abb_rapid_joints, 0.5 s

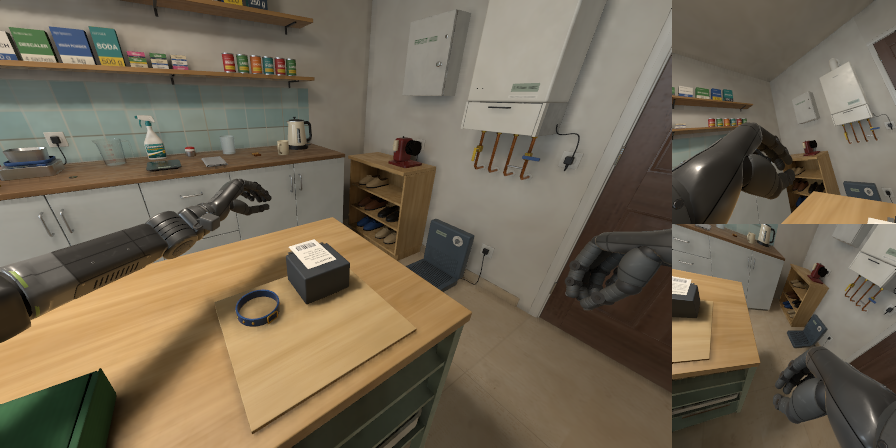R joints 89 86 -44 113 91 -85 42, 443 -392 176, 4 25 -97, 98 -18 0, 6, tips 15 36 124, 21 57 125, 4 57 125, -13 58 122, -28 60 109. L joints 107 33 -104 60 62 16 60, 793 129 192, 58 -67 -46, -59 5 -81, 6, tips 15 -37 124, 21 -58 125, 4 -57 125, -13 -58 122, -28 -60 109. Torso joints 171. Base. Head -4 16. Camera 183 -8 431, 89 -7 -45, -7 -100 1
T_ROB_R: MoveAbsJ [89.1,86.3,-44.0,113.1,90.5,-84.7,42.4], vmax, fine, tool0;
T_ROB_R: g_MoveTo 6.2;
T_ROB_R: Set_thumb [15.2,36.2,123.9];
T_ROB_R: Set_index [20.9,57.4,125.1];
T_ROB_R: Set_middle [4.2,57.4,125.3];
T_ROB_R: Set_ring [-12.8,58.4,122.0];
T_ROB_R: Set_little [-28.0,60.2,109.4];
T_ROB_L: MoveAbsJ [107.4,33.4,-103.9,59.6,61.8,15.8,60.4], vmax, fine, tool0;
T_ROB_L: g_MoveTo 5.7;
T_ROB_L: Set_thumb [15.2,-36.7,123.8];
T_ROB_L: Set_index [20.9,-57.7,124.9];
T_ROB_L: Set_middle [4.2,-57.1,125.1];
T_ROB_L: Set_ring [-12.7,-57.5,121.7];
T_ROB_L: Set_little [-27.8,-59.6,108.9];
Set_torso [171.1];
Set_base [0.0,0.0,0.0];
Set_head [-3.9,16.0];

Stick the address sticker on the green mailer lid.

T_ROB_R: MoveAbsJ [89.2,86.2,-44.0,113.1,90.6,-84.8,42.4], vmax, fine, tool0;
T_ROB_R: g_MoveTo 6.3;
T_ROB_R: Set_thumb [15.3,35.9,124.0];
T_ROB_R: Set_index [20.8,56.9,124.8];
T_ROB_R: Set_middle [4.3,57.6,125.2];
T_ROB_R: Set_little [-27.8,60.8,109.4];
T_ROB_L: MoveAbsJ [106.1,29.0,-115.5,49.7,50.9,42.1,62.4], vmax, fine, tool0;
T_ROB_L: g_MoveTo 5.8;
T_ROB_L: Set_thumb [15.3,-36.7,123.8];
T_ROB_L: Set_ring [-12.7,-57.4,121.7];
T_ROB_L: Set_little [-27.7,-59.5,108.9];
